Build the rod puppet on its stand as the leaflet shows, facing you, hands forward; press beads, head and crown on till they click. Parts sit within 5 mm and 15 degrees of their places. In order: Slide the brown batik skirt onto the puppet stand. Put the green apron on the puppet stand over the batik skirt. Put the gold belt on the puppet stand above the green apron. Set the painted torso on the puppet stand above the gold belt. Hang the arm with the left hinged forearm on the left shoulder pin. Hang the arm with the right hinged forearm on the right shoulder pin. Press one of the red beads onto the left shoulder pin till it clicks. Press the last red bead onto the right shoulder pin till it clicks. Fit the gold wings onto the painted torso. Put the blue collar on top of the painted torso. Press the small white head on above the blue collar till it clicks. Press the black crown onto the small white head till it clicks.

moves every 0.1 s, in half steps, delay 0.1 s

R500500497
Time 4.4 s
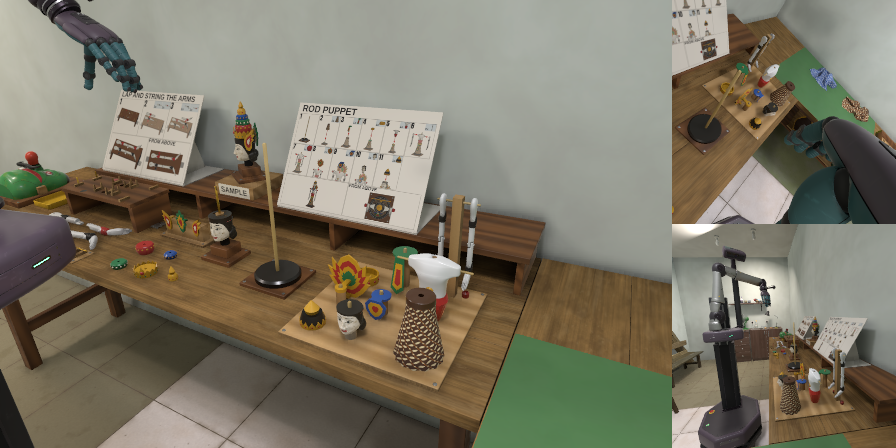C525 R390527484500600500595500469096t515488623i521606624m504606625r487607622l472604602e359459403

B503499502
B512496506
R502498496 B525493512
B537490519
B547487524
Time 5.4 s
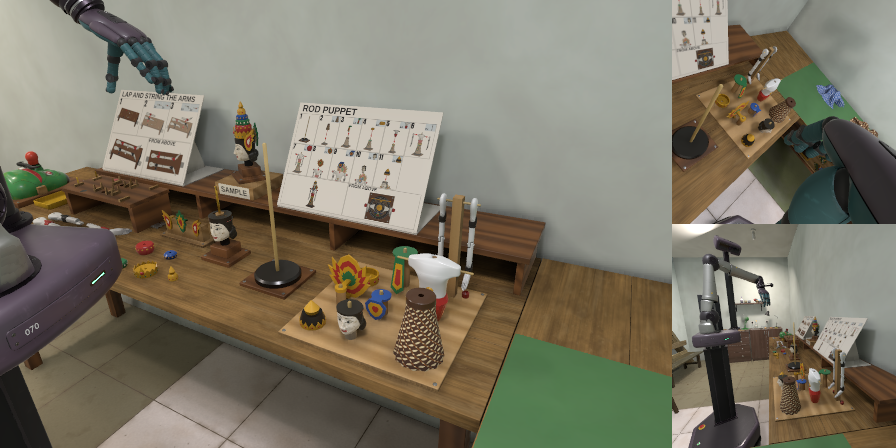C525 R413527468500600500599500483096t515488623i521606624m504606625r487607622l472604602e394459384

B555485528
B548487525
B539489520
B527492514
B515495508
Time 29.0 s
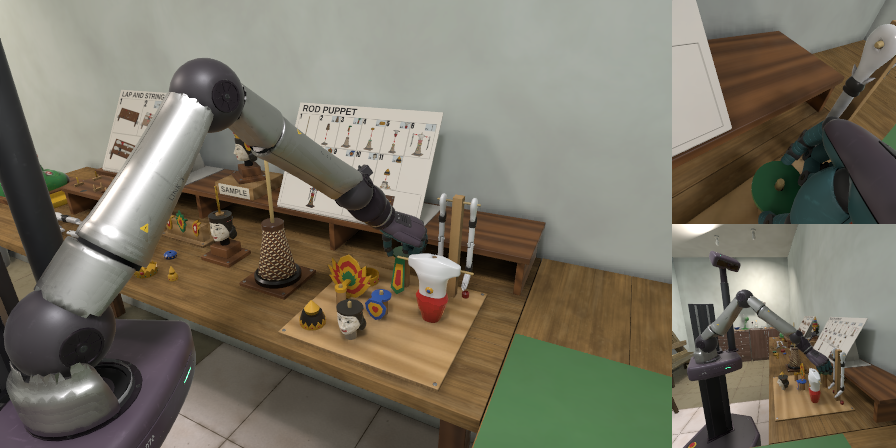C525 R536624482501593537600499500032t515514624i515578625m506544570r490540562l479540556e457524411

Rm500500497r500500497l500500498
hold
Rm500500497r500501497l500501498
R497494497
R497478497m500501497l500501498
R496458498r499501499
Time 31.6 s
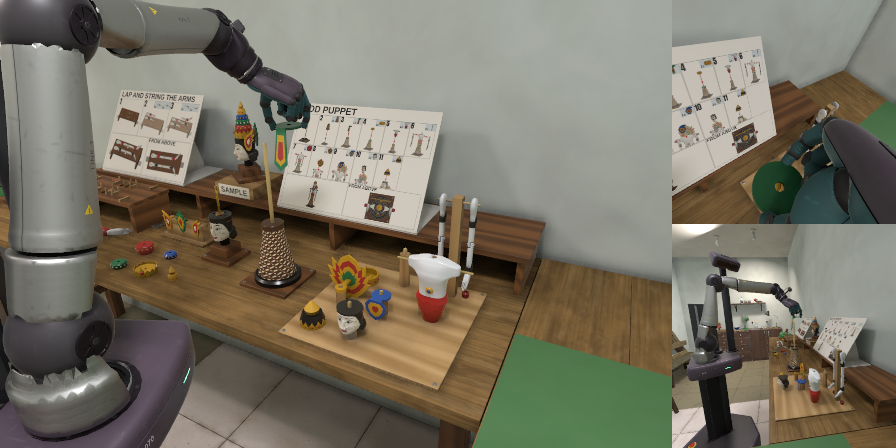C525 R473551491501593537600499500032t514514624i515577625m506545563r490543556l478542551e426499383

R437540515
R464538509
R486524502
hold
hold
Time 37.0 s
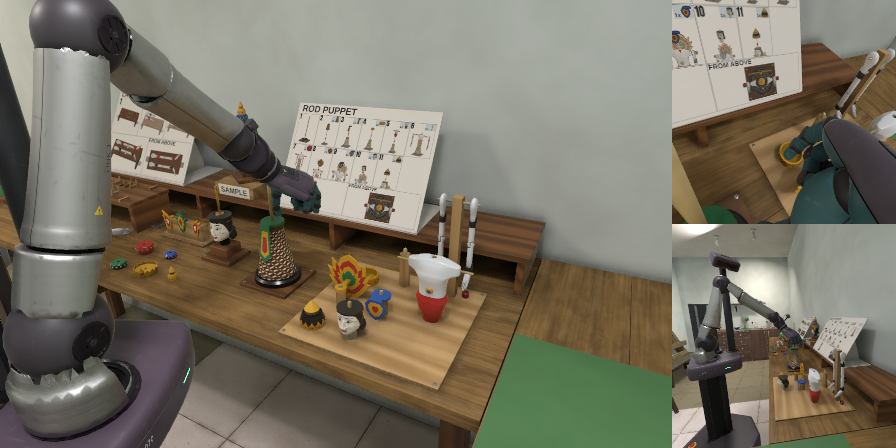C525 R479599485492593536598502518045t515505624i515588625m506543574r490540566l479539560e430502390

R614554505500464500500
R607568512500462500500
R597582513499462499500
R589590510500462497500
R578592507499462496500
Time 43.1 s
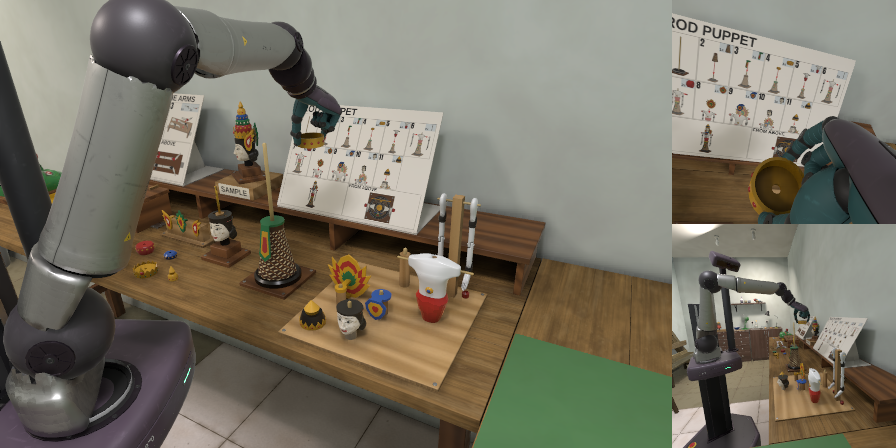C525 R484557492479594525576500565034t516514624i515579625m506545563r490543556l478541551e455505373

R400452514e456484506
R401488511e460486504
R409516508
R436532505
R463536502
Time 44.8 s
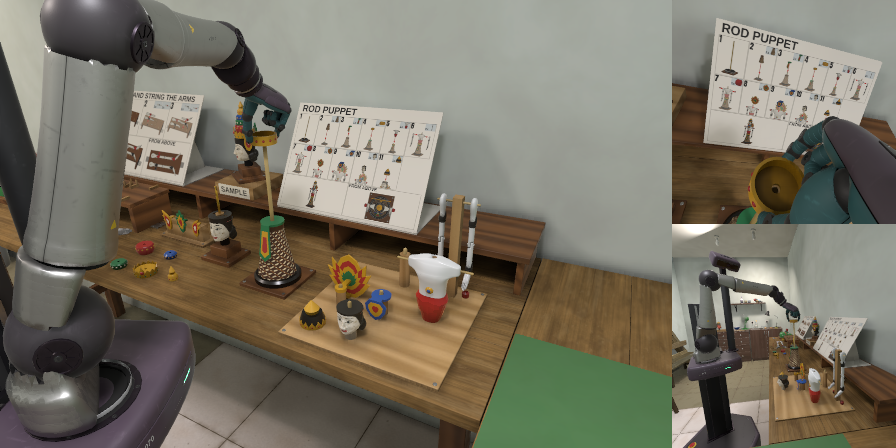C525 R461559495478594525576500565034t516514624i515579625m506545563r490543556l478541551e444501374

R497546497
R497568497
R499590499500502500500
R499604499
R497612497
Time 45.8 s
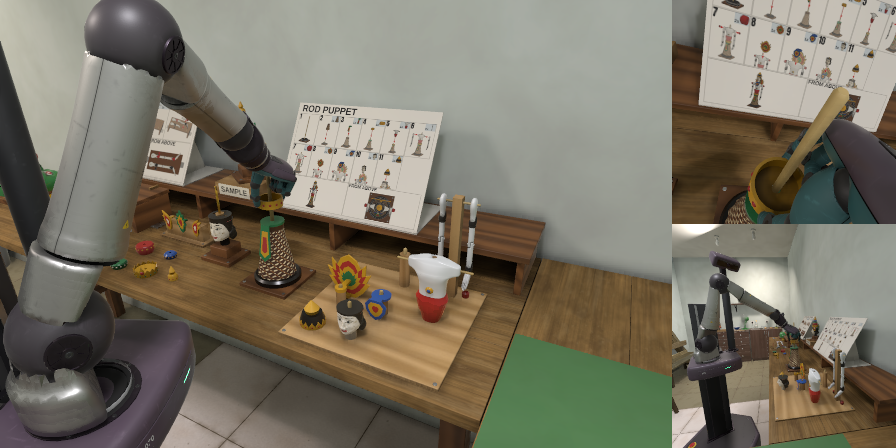C525 R461596495478594525576500565034t516514624i515579625m506545563r490543556l478541551e448505384

R499538499
R499524499
R497512497
hold
hold
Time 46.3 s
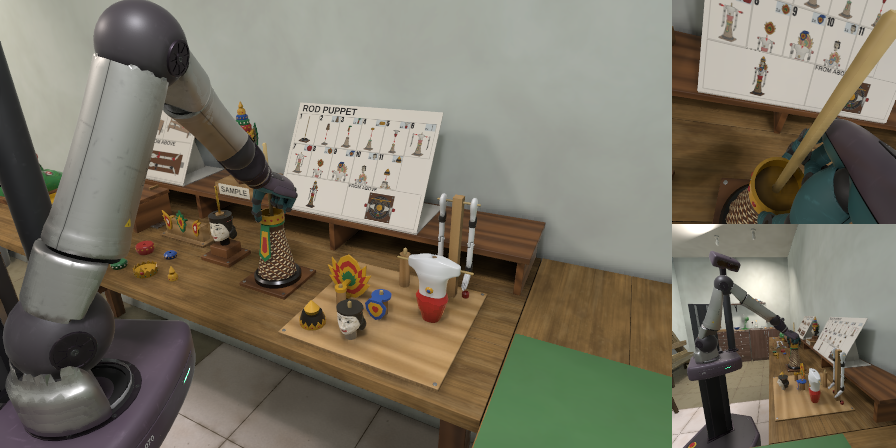C525 R461604495479594525576500564034t516514624i515580625m506545563r490543556l478541551e448506389

hold
Rt500509499i500490499
Rt500499500i500499500
Rt500498500i500502500
Rt500496500i500504500
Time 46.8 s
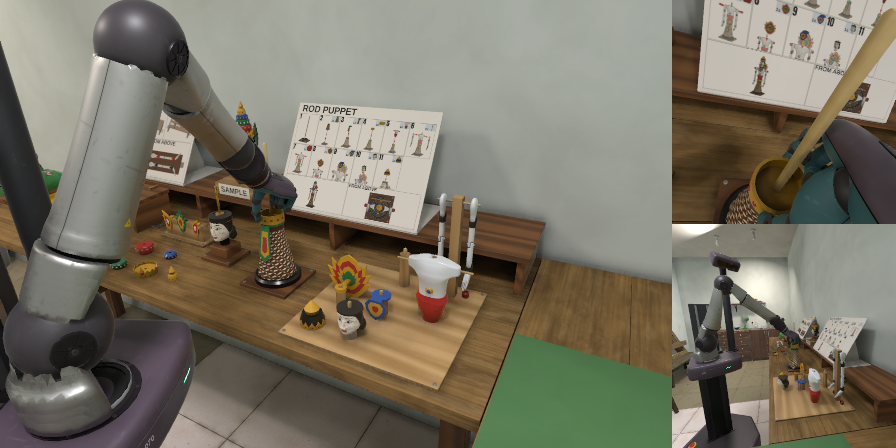C525 R460604495479594525576500564037t516512624i515581625m506545563r490543556l478541551e447506389

Rt500494500i500505500m500499503r500499502l500499502
Ri500505500m500499506r500500504l500499504
Rt499498500i500502500m500500506r500499504l500499503
Rm500500506l501499505
R502490496m500500505r500497504
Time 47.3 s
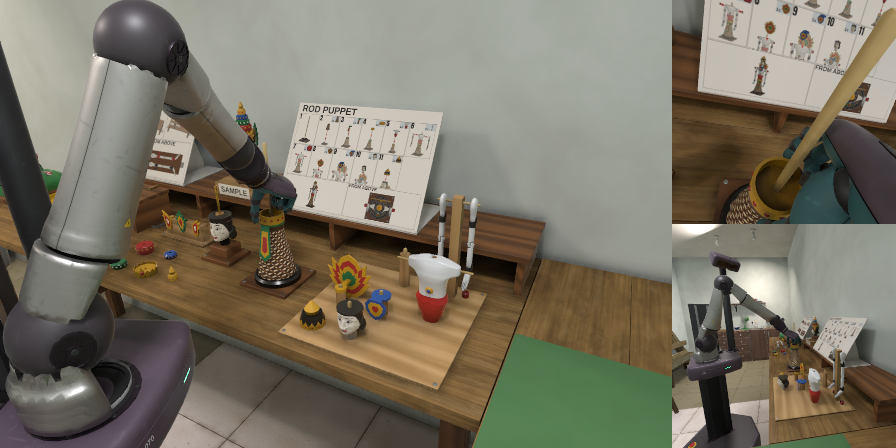C525 R460604495479594525576500564044t515507624i515587625m506544569r490542560l478540555e447506389

R506472492499498499500m500499504r500498504l501499504
R512460486r500499504l500500502
R515458484499498499500l500500501
R513470485499498499500m500500501r500500502
R506484492499498499500
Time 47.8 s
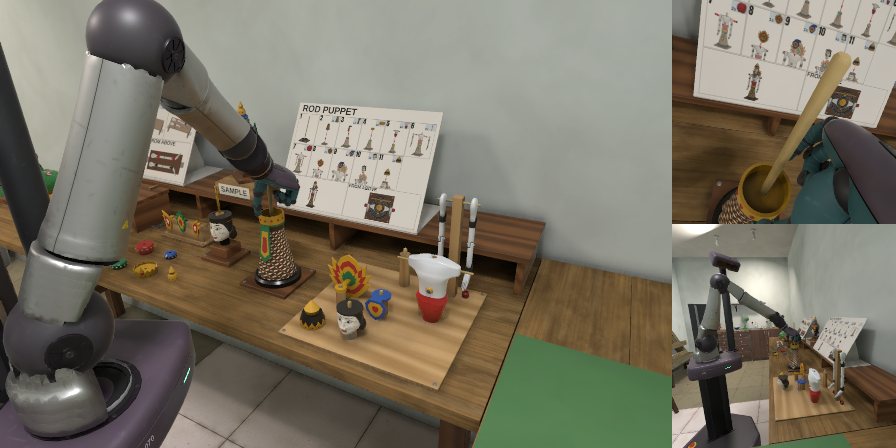C525 R463597492479595524576500565043t515507624i515587625m506543574r490540565l479539559e448504383

R502494496
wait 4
Ri500501500m500500501
Rt500496501i502506501m499501512
Rt500489501i505510501m499514535
Rt500484499i506516499m499537546
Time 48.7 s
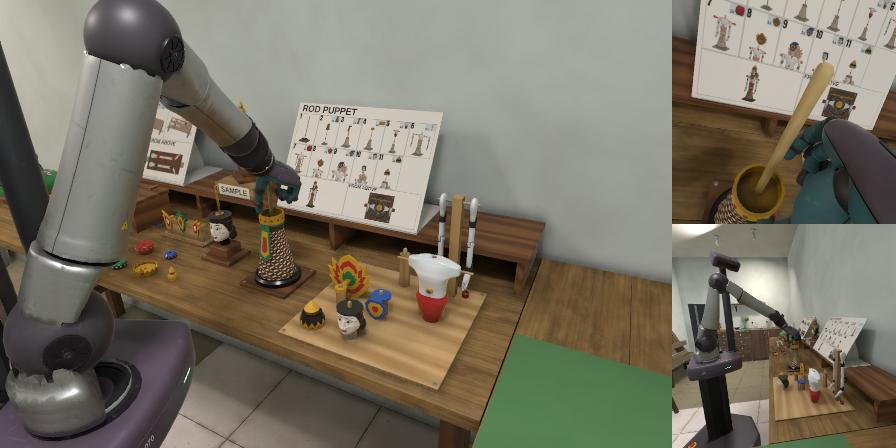C525 R463597492479595524575500566045t515506624i515589626m506543578r490540566l479539559e448504383

Rt500486498i506511499m501557535
Ri504507498m501545514
Rm501527501
hold
hold
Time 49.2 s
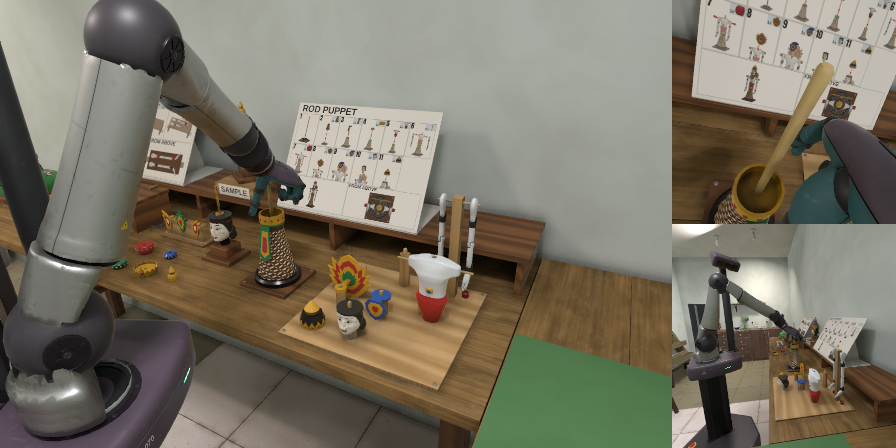C525 R463597492479595524575500566096t515488623i523602626m506604626r490540566l479539559e448504383

R516494488499498499500t500511501i501491500m500488500
R539492477497498497500m500488500
R568490461494496497500t500514501i500492499m500488500
R588490451493494496500t500512500i500492499m500488500
R604492441492494494500t500503500i500501500m500499500e554516452
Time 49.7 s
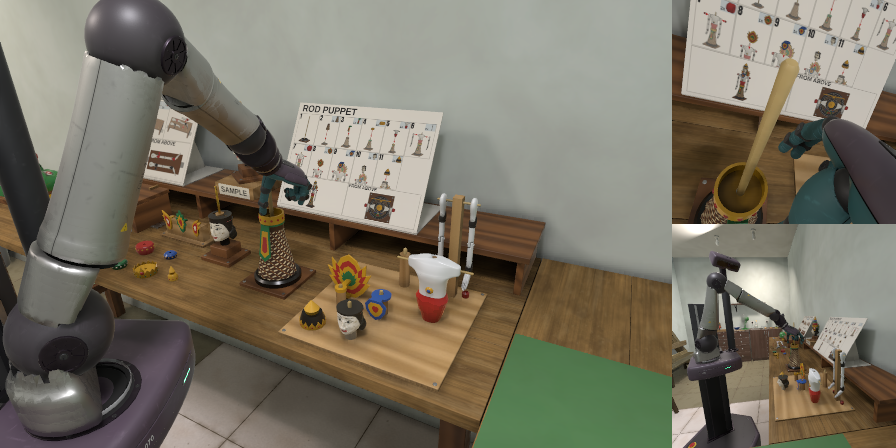C525 R469596489480596522575500567078t515500624i524592626m506594625r490540566l479539559e450504380

R610494439490492493500t500508500i500496500m500496500r500500499l500500499e558522448
R611496437490490493500t500502500i500499500m500499500r500501500l501500500
R611494437490488493500t500508500i500494500m500494500r500500499l500500499
R611490437490488493500t500501500r500500501l500500501
R610488439492488491500t500504500i500498500r499500500l500500501
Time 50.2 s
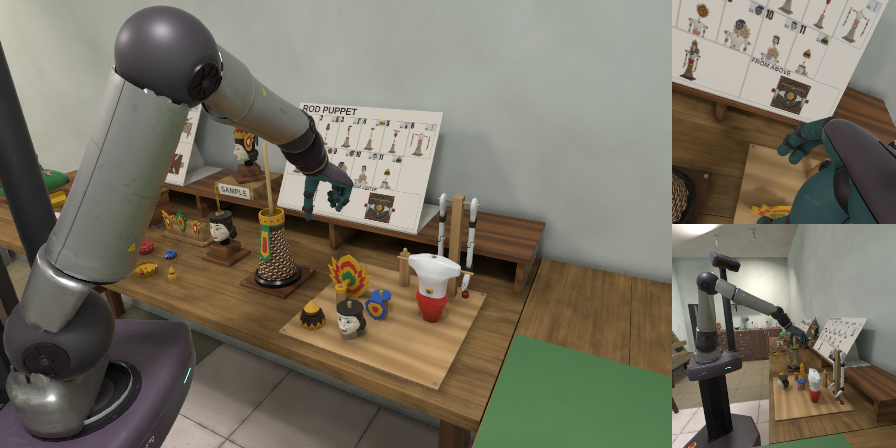C525 R494595476484598513570502571062t515510625i524587626m506586625r490540566l479539559e462509369

R610488439493486493500t501511499i499495500m500495499r500501498l501500498
R610490439495486491500t500499500i500499500m501500500r500501500l501500500
R611494440495484491500m500501500r500500501e558548454
R610498441493484490500l500500501e557554458
R610510441493484490500
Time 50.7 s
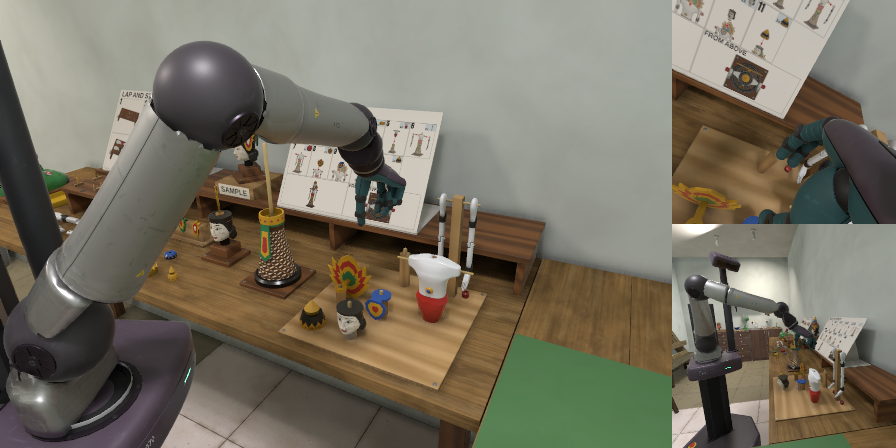C525 R522593462490599506561501579056t515512625i524583626m506583625r490540566l479539559e477520356

R607522441495484491500
R597534448497486491500
R582544456499486493500
R555544471499490493500
R530538483
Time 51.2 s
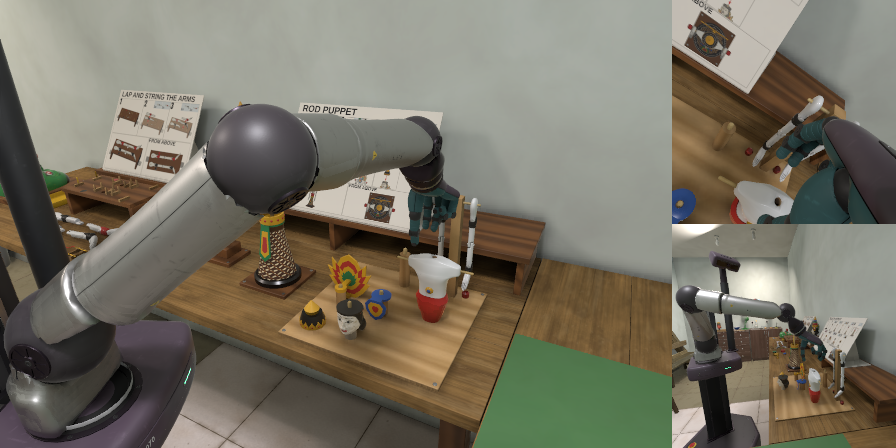C525 R544599450495600502551501586058t515511625i524583626m506583625r490540566l479539559e488533351

R510522493500496497500
R502510496
hold
hold
hold
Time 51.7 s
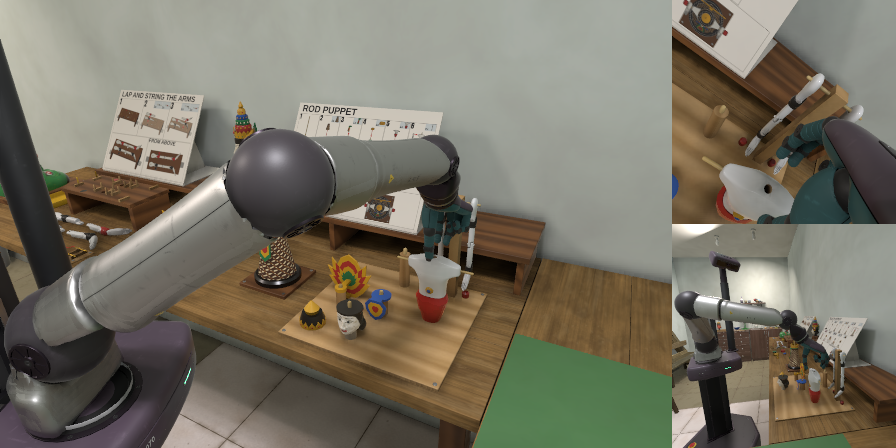C525 R547604449497600502549500587058t515511625i524583626m506583625r490540566l479539559e489535350

R497516500
R494536500
R494554500e515522502
R496558498e517524501
R497552497e515522502
R499538499e511516503
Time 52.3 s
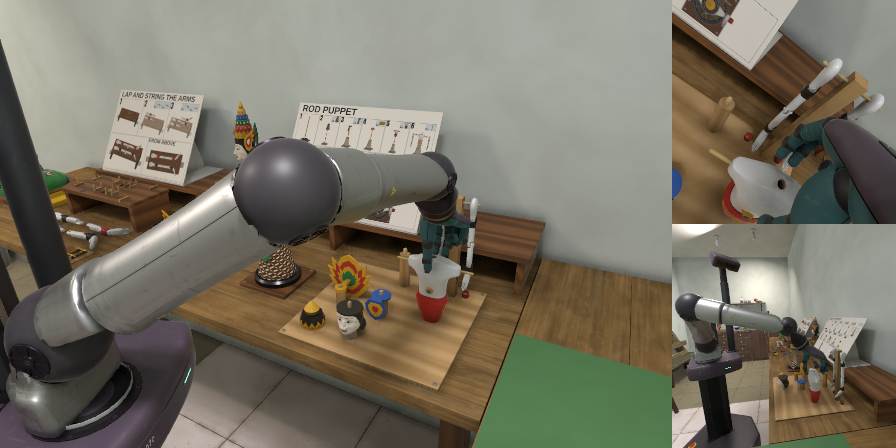C525 R546612449496600502549500587058t515511625i524583626m506583625r490540566l479539559e491537350

R497520500e506510503
hold
R497500497
Rt500506500i500494500m500494500
Rt500502500i500499500m500499500
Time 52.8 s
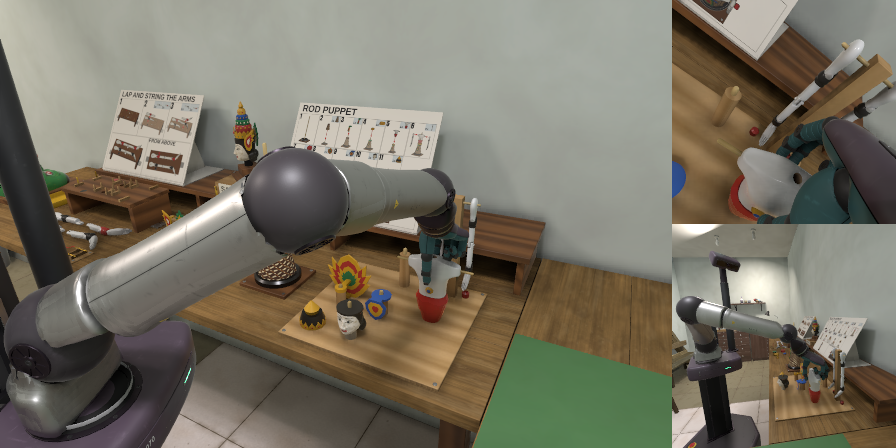C525 R546617449497600502549500587057t515511625i524583626m506583625r490540566l479539559e492539351

Rt501509499i500496499m500496499r500500499l500500499
Rt500504500i500495500m500495500r501500500l500500501
Rt500504500m500495500r500500501l500500501
Ri500499500m500499500r500500501
Rt501513498i499497499m500497499r500500498l500500498
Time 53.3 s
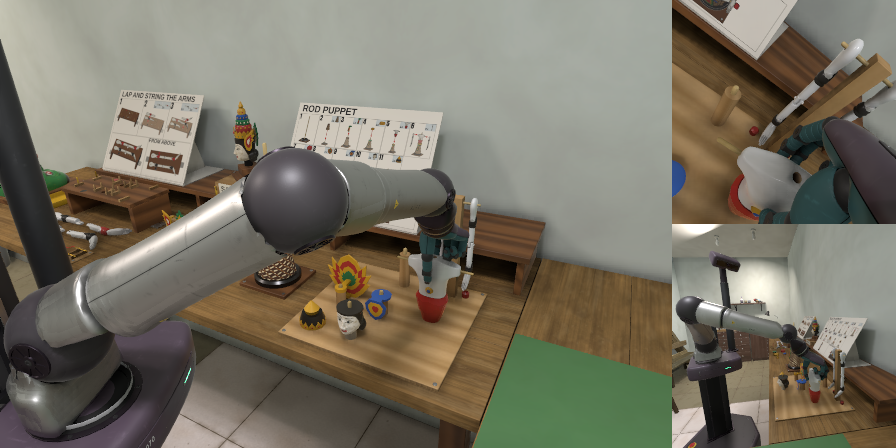C525 R546617449497600502549500587047t515516625i524577626m506578625r490540566l479539560e492539351

Rt501521496i499493499m500493498r500500497l501500497
Rt501522496i499490499m500491498r500500497
Rt501522495i499488498m500489497r500500497l501501497
Rm500488497r500500497
Rr500500497l500500498
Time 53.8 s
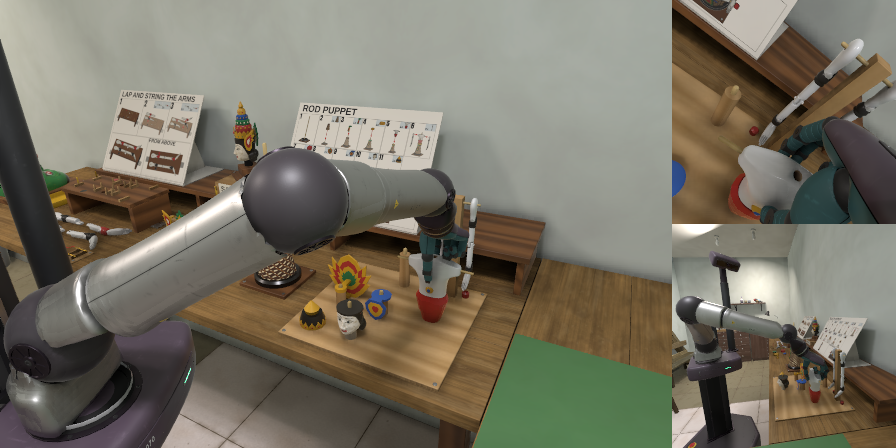C525 R546617449497600502549500587045t515519624i523578625m506578625r490540562l479540556e492539351

Rr500500497l500500498
hold
R499496499r500501497l500501498
R499480499
R499460499
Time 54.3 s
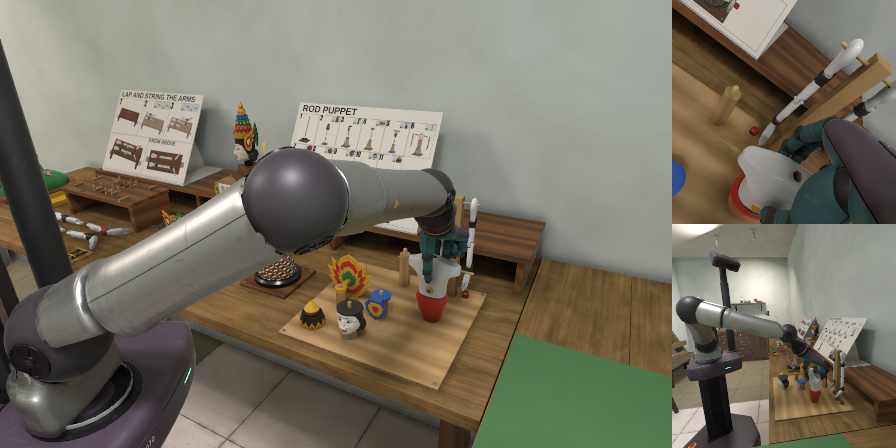C525 R546617449496600502549500587045t515519624i523578625m506578625r490541558l479541553e492539351

R497438500t502522495r499501499l500501498
R494426503
R481412512
R467400523r500501499
R451394538499500499500e470454520
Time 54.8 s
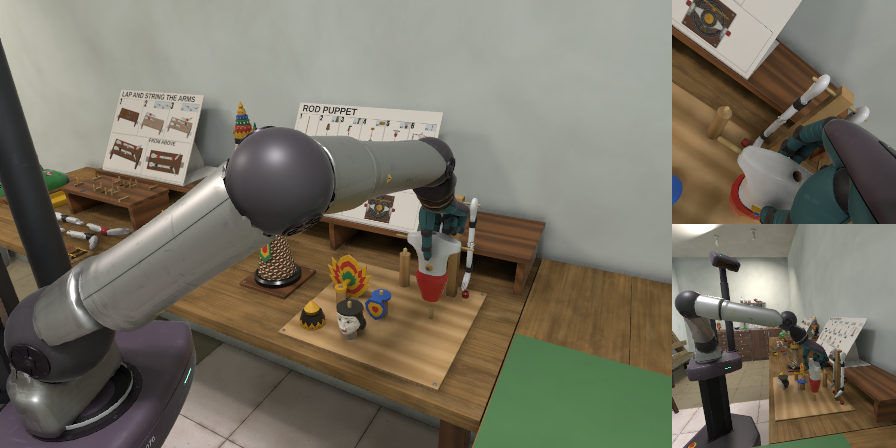C525 R545603450497600502549500587045t515519624i523578625m506578625r490542557l478542551e489534351

R442394546
R436398549
R432400550499500501500
R428402551
R428402551
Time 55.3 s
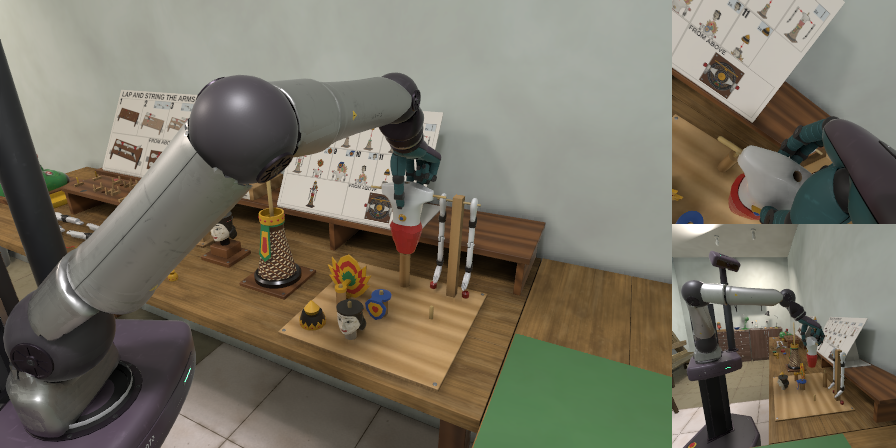C525 R532580461497600501550501587045t515519624i523578625m506578625r490542556l478542551e481523356

R428402548
R426402547e466472534
R425402546
R424402544
R422402543
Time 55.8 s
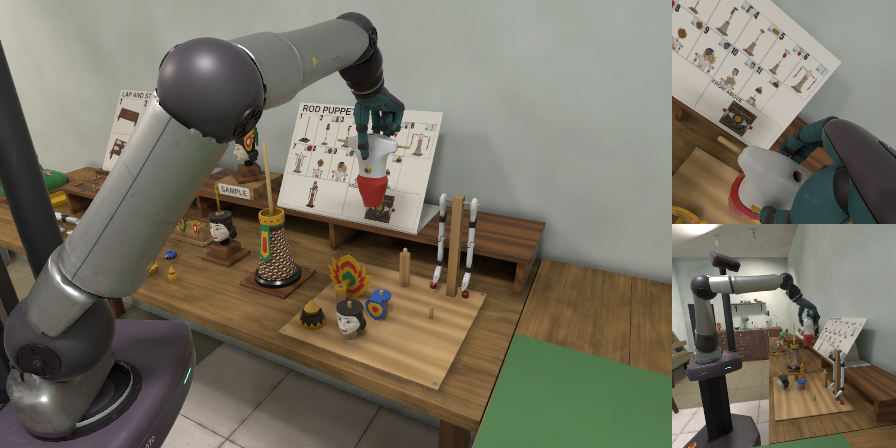C525 R514556473497600501550501587045t515519624i523578625m506578625r490542556l478542551e471514365

R422404540
R419406540
R417406540
R411410539
R408416539e473492550
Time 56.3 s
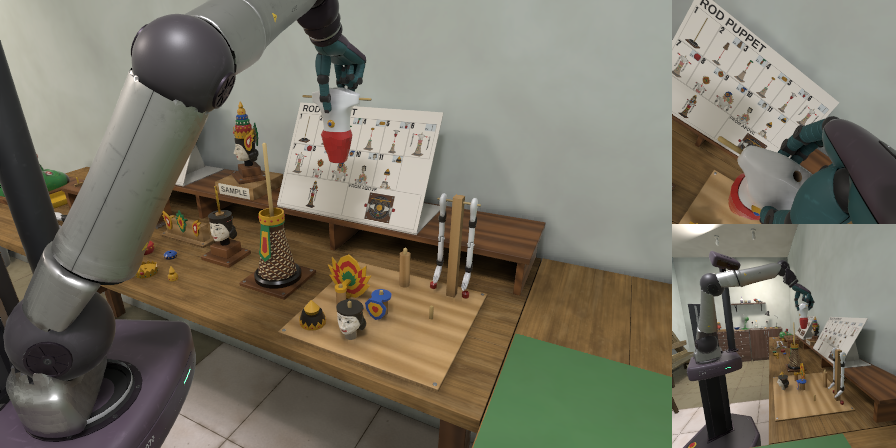C525 R498538481497600501549501587045t515519624i523578625m506578625r490542556l478542551e464510373

R402426539
R395436540
R387456540
R383476538
R393502532501500499500
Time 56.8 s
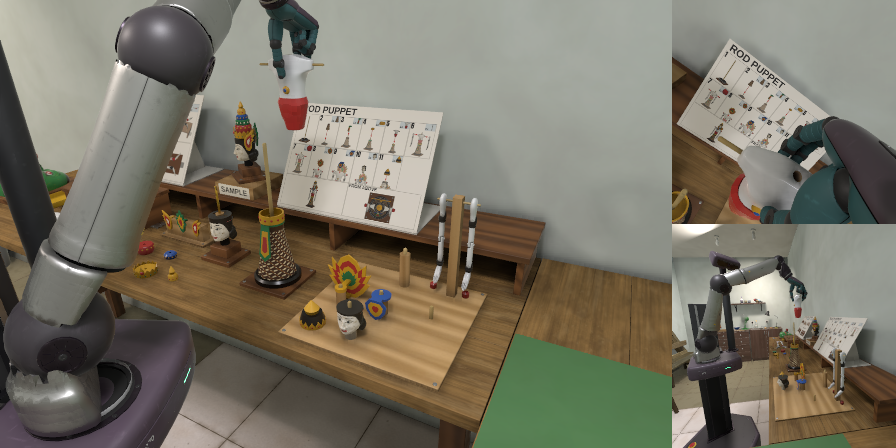C525 R475524491497600501549501587045t515519624i523578625m506578625r490542556l478542551e456508383

R410522527
R440536518e492496500
R464536509501500501500e500500497
R487524501
hold
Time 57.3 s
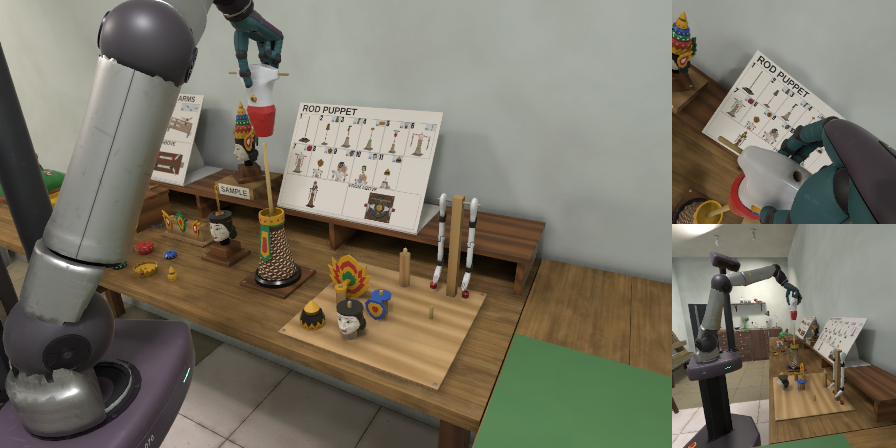C525 R460530496497600501550500587045t515519624i523578625m506578625r490542556l478542551e451506385

R497500497
hold
hold
R499504496501500499500
R499510493
R497512494
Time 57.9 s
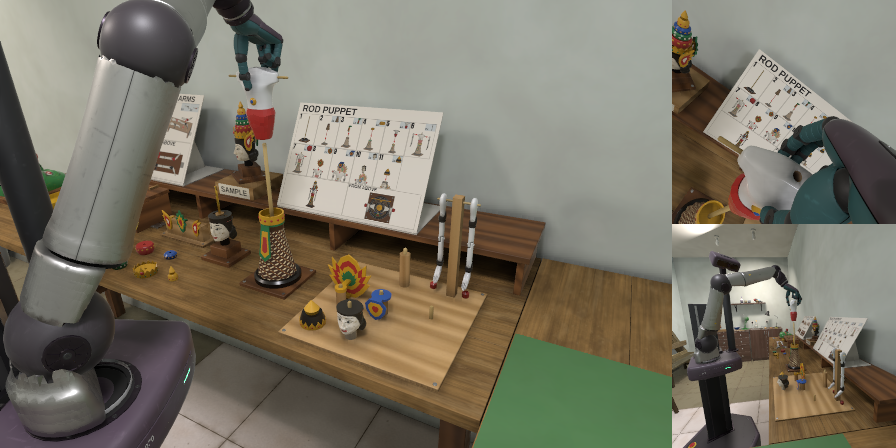C525 R460531495497600502550500587045t515519624i523578625m506578625r490542556l478542551e451506384

R499512496503500500500
R497512497
R499512496
hold
hold
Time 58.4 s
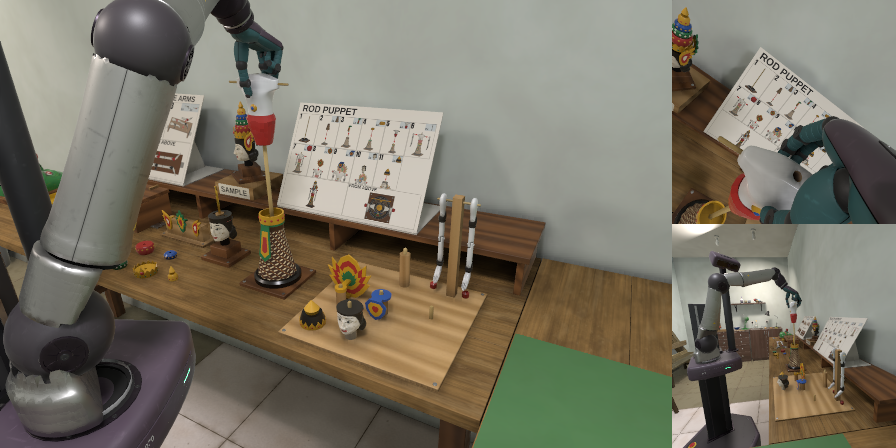C525 R460534495497600503550499587045t515519624i523578625m506578625r490542556l478542551e451505382

hold
R499520499
R499546499
R499580499
R497600497e510502488
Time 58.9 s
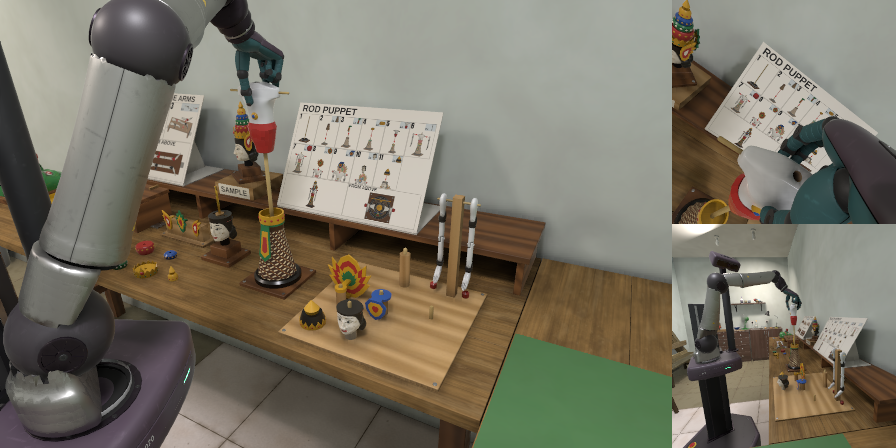C525 R460539495497600503549499587045t515519624i523578625m506578625r490542556l478542551e451505381

R497614497e514504492
R497618497
R497616497
R497608497
R499588496
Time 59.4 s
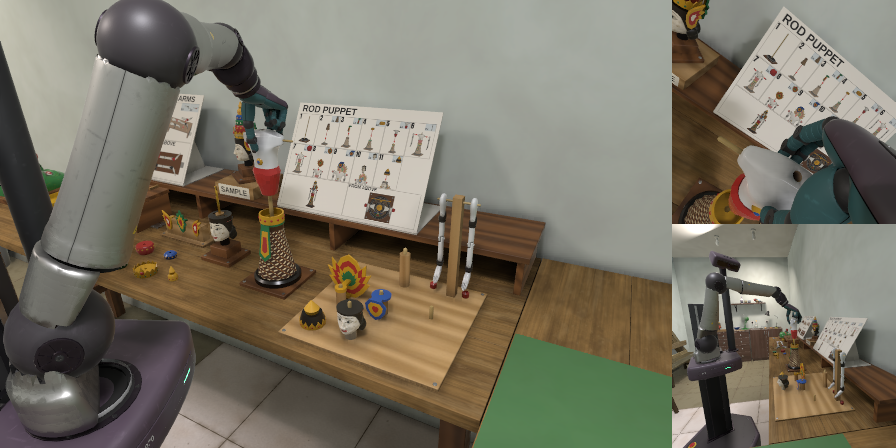C525 R460565495497600503550499587045t515519624i523577625m506578625r490542556l478542551e453506379

R497566497
R499542499
R499528499
hold
hold
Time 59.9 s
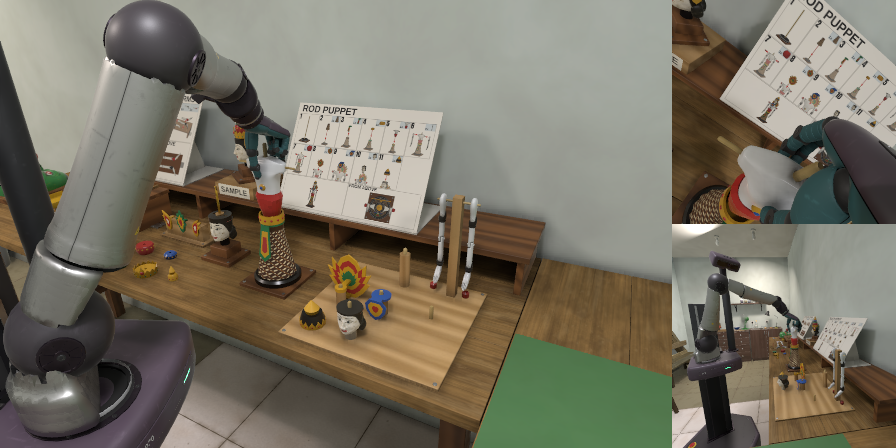C525 R460577495497600503550499587045t515519624i523577625m506578625r490542556l478542551e454507381

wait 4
R500500497
hold
hold
Rt501511498i500494499m500494499
Rt499500500i500499500m500499500
Rt500498500i500502500m500502500
Rt500497500i500504500m500504500
hold
hold
